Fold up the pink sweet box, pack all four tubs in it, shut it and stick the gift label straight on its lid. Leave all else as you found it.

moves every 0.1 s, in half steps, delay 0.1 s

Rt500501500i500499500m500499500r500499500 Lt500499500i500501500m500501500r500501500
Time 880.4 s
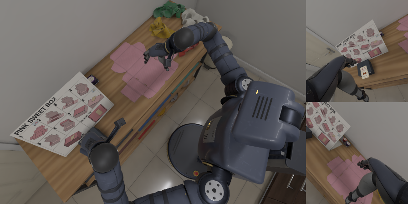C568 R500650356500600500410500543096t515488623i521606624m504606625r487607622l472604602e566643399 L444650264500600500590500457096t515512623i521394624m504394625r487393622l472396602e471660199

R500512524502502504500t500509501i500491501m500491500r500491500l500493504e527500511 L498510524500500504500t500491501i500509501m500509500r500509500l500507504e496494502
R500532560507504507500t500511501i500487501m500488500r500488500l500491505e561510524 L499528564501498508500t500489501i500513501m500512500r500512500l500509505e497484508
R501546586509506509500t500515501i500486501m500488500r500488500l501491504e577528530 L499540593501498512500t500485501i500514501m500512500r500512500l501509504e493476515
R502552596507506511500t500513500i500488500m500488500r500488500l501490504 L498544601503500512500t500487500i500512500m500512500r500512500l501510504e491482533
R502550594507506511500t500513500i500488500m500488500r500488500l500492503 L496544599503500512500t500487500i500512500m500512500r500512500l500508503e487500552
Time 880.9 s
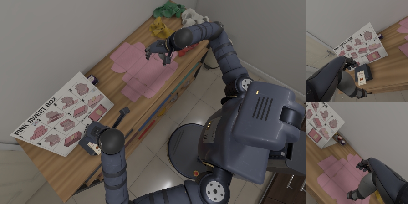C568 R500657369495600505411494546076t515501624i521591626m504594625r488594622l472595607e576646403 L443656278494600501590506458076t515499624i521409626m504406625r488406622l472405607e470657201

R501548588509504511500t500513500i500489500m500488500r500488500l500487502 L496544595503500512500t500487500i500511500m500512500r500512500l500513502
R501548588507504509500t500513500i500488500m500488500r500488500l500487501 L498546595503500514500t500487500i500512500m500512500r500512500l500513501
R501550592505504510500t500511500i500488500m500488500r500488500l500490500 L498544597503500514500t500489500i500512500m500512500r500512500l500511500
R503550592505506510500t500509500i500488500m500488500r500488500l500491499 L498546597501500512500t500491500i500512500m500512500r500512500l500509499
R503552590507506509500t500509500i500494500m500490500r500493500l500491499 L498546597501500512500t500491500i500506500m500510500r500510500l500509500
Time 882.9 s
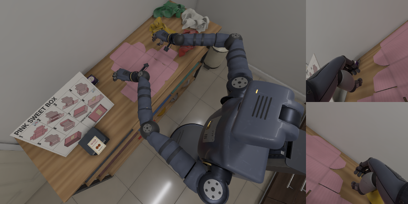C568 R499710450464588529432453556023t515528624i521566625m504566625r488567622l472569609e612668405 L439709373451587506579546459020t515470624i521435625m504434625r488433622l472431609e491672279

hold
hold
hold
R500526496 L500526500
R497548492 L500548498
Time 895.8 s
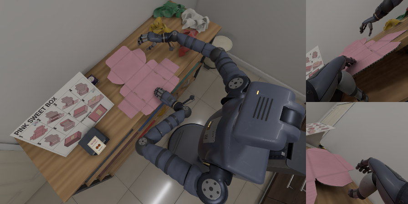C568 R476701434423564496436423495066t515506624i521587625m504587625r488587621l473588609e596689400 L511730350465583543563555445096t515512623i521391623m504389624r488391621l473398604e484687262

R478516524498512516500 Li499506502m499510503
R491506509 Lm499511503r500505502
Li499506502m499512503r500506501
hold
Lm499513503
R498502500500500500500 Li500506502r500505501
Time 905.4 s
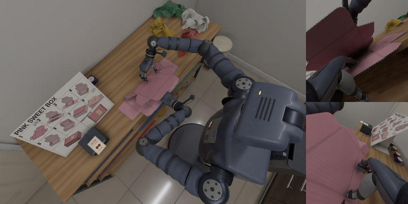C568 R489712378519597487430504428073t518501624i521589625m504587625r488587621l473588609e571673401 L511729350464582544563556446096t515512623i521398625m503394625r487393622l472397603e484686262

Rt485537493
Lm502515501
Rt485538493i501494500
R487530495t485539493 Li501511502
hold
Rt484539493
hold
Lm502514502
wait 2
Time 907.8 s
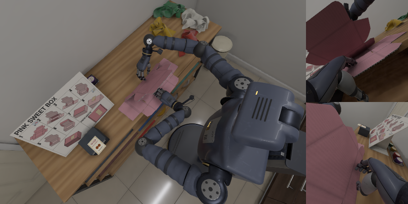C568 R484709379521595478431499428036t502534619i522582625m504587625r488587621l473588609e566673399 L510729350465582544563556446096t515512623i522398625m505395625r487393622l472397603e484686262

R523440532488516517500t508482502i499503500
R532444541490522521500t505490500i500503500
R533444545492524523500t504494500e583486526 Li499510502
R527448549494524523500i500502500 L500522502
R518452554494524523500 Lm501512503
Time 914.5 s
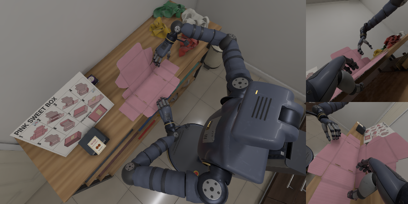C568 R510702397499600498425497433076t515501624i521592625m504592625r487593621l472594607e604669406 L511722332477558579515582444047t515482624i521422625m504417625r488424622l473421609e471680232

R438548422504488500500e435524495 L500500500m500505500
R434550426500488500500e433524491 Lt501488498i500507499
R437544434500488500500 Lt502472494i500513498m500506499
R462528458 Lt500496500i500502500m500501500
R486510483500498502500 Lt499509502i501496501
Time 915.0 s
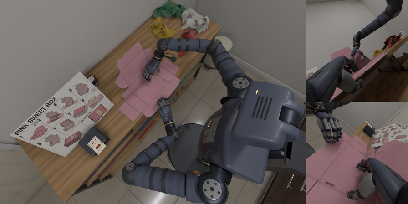C568 R494714377501600500433501425076t515501624i521592625m504592625r487593621l472594607e586676404 L511722332477558578515582444023t516467622i520432624m504426625r488424621l473422609e471680232

hold
hold
Lt500503500
hold
L500500498
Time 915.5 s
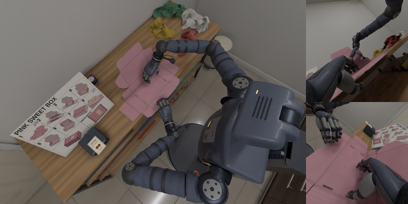C568 R493715377500600500433500426076t515501624i521592625m504592625r487593621l472594607e585677403 L511722332477558578515582444042t515481625i521425625m504424625r488424621l473422609e471680232

R502496498 L504498496
hold
hold
hold
R507524491500502500500 L488500501
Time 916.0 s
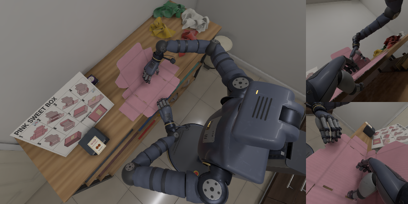C568 R493714376500600500433500426076t515501624i521592625m504592625r487593621l472594607e585677403 L512722332477558579515582444042t515482624i521425625m504424625r488424621l473422609e471680232

R514546484500504500500 L478498504500498500500
R513548489 L477504510
R504536498 L481508514e499494506
R502528500 L489498509
Rt501501500 L496482504
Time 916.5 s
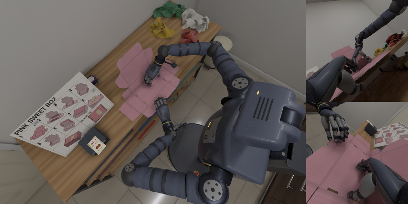C568 R495720374499600500432499427076t514500624i521592625m504591625r487593621l472594607e587679403 L507722334476557578515582445042t515482624i521425625m504424625r488424621l473422609e471679231

Rm500502501 L498474502
L496472504496500498500
Rt501502500i500502500 L491466509492496497500e493462509
Rm500503501 L484462516485490495500
Rt502503500 L478462522479484494500t499496500
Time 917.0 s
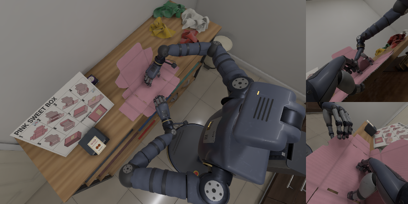C568 R495720374498600500432499427076t514500624i521591625m504591625r487593621l472594607e587679403 L507715334476561575518579442046t516486625i521425625m504424625r488424621l473422609e470674232

Rt502503501 L473464527477478490500
L469466531477476490500t498491499
Rt502503501m501503502 L465470534475476490500t498489499e504442544
L461476534475478489500t498487499e506444540
Rm501504502e502506498 L459484534476478486500t498487499e510454535
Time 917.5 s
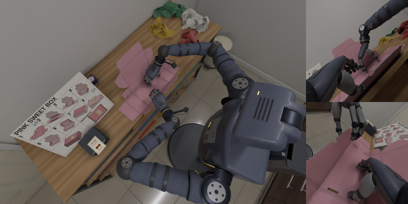C568 R495720374498600501432499427076t514501624i521592625m504592625r487593621l472594607e587679403 L500707340469578555536563431047t516487625i521425625m504424625r488424621l473422609e470661240

L457492535476478486500t498487498
Rt502503501i500499500 L455498535476478484500
L454504537476480484500
L454508537476482482500e511478529
Rm501505501 L459512530480490486500t499493499e510482523
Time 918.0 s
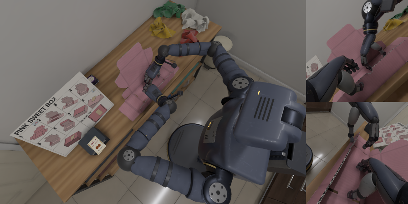C568 R495720374498600501432499427076t515501625i521592625m504591625r487593621l472594607e588679403 L491706347474591531557541429040t515480624i521425625m504424625r488424621l473422609e472652249

Rt503504500 L466514526487496489500
L472518521489498491500t500494500
L476522519491500493500t500495500
L480528516493500495500
Rm501505502 L481530512495500494500t500496500
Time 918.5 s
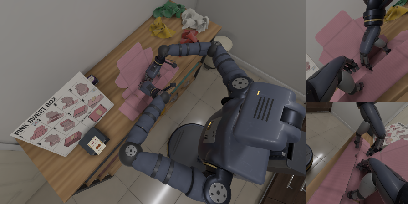C568 R495720374498600501432499427076t515501624i521592625m504592625r487593621l472594607e588679403 L485710352482596520562527427039t514479624i521425625m504424625r488424621l473422609e474650253

L485524508t501497500
Lt501498500
Lt502498500
Rt503503501 Lt502498500
Lt502499500
Lt502499500
Lt502499500
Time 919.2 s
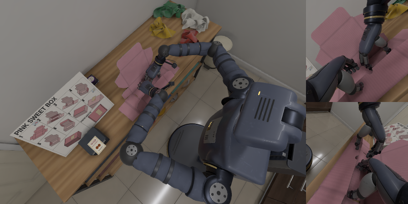C568 R495720374498600501431499427076t515501625i521592625m504592626r487593621l472594607e588679403 L484710353484597518563524426040t514480624i521425625m504424625r488424621l473422609e474651254

Lt502499500
Rm502505501 Lt503500501
hold
Rt504503500 Lt503500501
hold
hold
Lt503500500
hold
hold
Lt503500501
hold
Rm501506501 Lt503500501
Lt503500501
Rt504503501
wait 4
Rm501505500 Lt503499500
hold
hold
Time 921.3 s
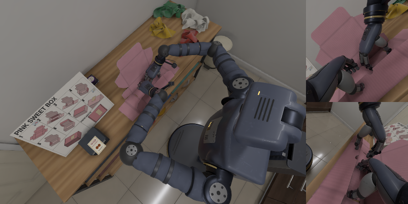C568 R495720374498600501432499427076t515502625i521592625m504593625r487593621l472594607e588679403 L484710353484597518563524426043t515482625i521425625m504424625r488424621l473422609e474651254

hold
L494518503
Rm500505501 L502504496502500504500t502498500
Rm500504501 L511490487505500506500
Rt504502500 L520482482507502505500e497486488
L526482479509506505500e497486486
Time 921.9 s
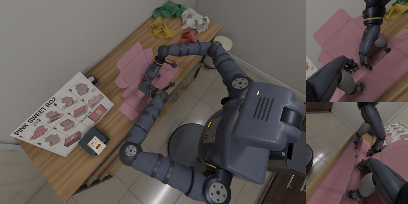C568 R495720374499600501432500427076t515501625i521592625m505593625r487593621l472594607e587679403 L485709351482597519562526426042t517482625i521425625m504424625r488424621l473422609e474650253

L530486477509508507500t500499499
Rm500504502 L532492475509510505500t499499499
L528500479502512502500
Rm499504502 L522508484498514498500t498499500
Ri500501500 L521512486496516498500t499500500
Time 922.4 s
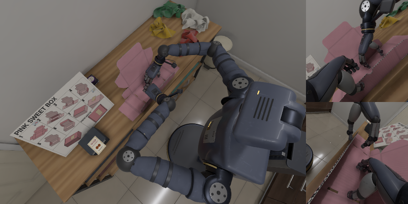C568 R495720374498600501432499427077t515501624i521592625m505593625r487593621l472594607e587679403 L494705345479594527555534424041t517481624i521425625m504424625r488424621l473422609e472648248

R502524500t503503501 L519512486494516497500e497494486
R502506500 L504512483481510492500t499501500e499474488
R506486497497502494500 L488510479471506487500e503460490
R520484480491506489500t500501500 L483508476464504486500
R536488460484512484500t498498499m500499499 L483506474464504486500
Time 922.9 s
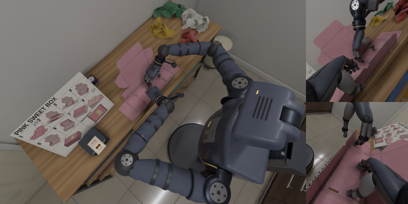C568 R496720374500600499432500427076t518503625i521593625m503596627r487593621l472594607e588679403 L496708340487598516548520415042t515481624i521425625m504424625r488424621l473422609e472644245

R547500449482514482500m501496499 L487506473464504486500
R545502451480514482500t498498500 L485512475466504485500
R529502471487508487500 L488530485477504488500
L489546493487502493500
R500500498 L494536499494500499500
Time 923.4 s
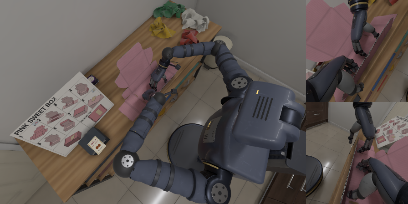C568 R506718363513598485424500435077t515501624i521593625m504593626r487593621l472594607e593678404 L493712333500599487545489411042t515481624i521425625m504424625r488424621l473422609e473639245

L498514500
hold
hold
hold
hold
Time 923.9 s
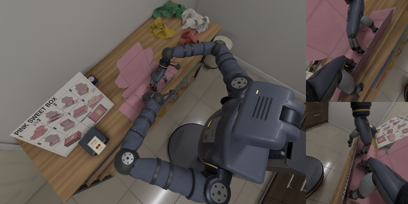C568 R506718363513598484424500434077t515501625i521593625m504593626r487593621l472594607e593678404 L492716332501599484545486412042t515481624i521425625m504424625r488424621l473422609e473642246

R504502496500502500500 L502500496500502500500
R511502491 L507500493
R521500486 L517500486
R528500479 L528500479e499490492
R537500470 L537500472i499500500e499490492
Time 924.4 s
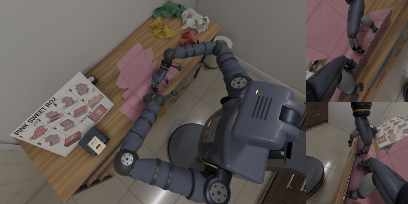C568 R509718361513598484424500435077t515501625i521593625m504593626r487593621l472594607e595678404 L495716330501599485544486411042t515481624i521425625m504424625r488424621l473422609e472642245

R543500467500502500500 L541500468500502500500e499490490
R539500470 L537500470
R532500475 L532502475
R516500484 L517500486
R506500495 L506500495i501500500
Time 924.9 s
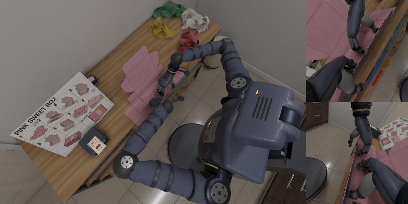C568 R518718353513598484423500436077t515501625i521593625m504593626r487593621l472594607e603676405 L504716323500599485543486411042t515482624i520425625m504424625r488424621l473422609e472640244

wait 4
L502500500
hold
hold
hold
R498500498 L498500498
R494500499 L496500498 B499500498
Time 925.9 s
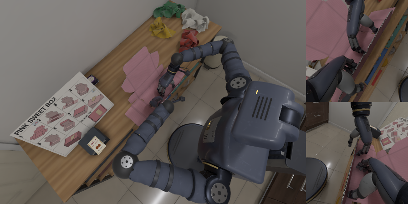C568 R519718353513598484423500436077t515501625i521593625m504593626r487593621l472594607e604675405 L504716323501599485543486411042t515482624i521424625m504424625r488424621l473422609e472639244

R490500501 L492500499 B497500494
R488500501500498500500 L488500499500498500500 B495500491
R484500502e480500500 L486500499 B493500488
R478500498500496500500 L482500498500498500500 B492500485
R472500497500496500500 L476500496500496500500 B491500483
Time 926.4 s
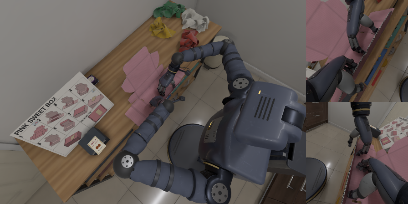C568 R519718354513598484422500437077t515501625i521593625m504593626r487593621l472594607e605676403 L505716324501599485542486410042t515482624i521424625m504424625r488424621l473422609e473640244

R465500495500496500500 L469500495500494500500 B490500482
R461500496500494500500 L467500491500494500500 B488500480
R459500494500494500500 L465500490500494500500 B488500478
R457498492500492502500 L465500490500492500500 B487500477
R453500493500492502500 L461500490500492500500 B487500476
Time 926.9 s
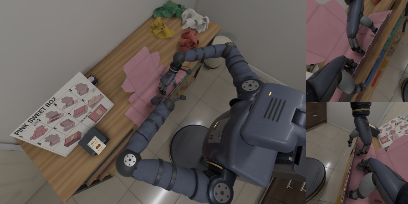C568 R521718356513598483421500439077t515501625i521593625m504593626r487593621l472594607e609679399 L506716326500599484540486409042t515482624i521424625m504424625r488424621l473422609e475640245

R451500491500492500500 L461500488500492500500e496494476 B487500476
R451500491500492500500 L460500486500490500500 B487500477
R449500489500492500500 L458500484500490502500 B487500478
R450498487502492500500 L460498482500492502500 B488500478
R452498487502492500500 L462498484500492500500 B489500479
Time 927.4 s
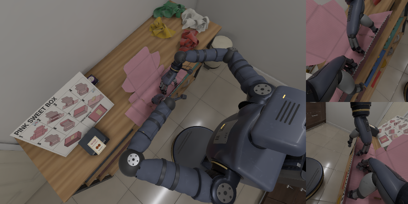C568 R522719357513598483421500439077t515501625i521593625m504593626r487593621l472594607e611682392 L507717327500599484540486409042t515482624i521424625m504424625r488424621l473422609e478640245

R457500488500492500500 L464500486500492500500 B490500481
R459500490500492502500 L466502485500492500500 B491500484
R463500488500492502500 L470500485500492500500 B492500486
R469500487500494500500 L474500485500494500500 B493500489
R475500489500496500500e471492495 L480500484500494500500 B495500492
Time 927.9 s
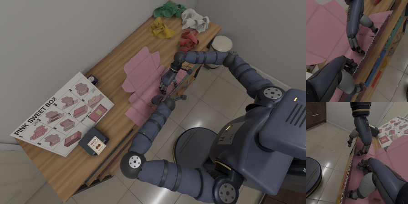C568 R522718356513598483421500438077t515501625i521593625m504593626r487593621l472594607e610683386 L506716327500599485540486410042t515482624i521424625m504424625r488424621l473422609e479641243

R479500490500496500500 L485500487 B497500495
R483500492500496500500 L489500489500496500500
R489500493 L491500491
R493500493500498502500 L493500493500498500500
R495500494 L497500494
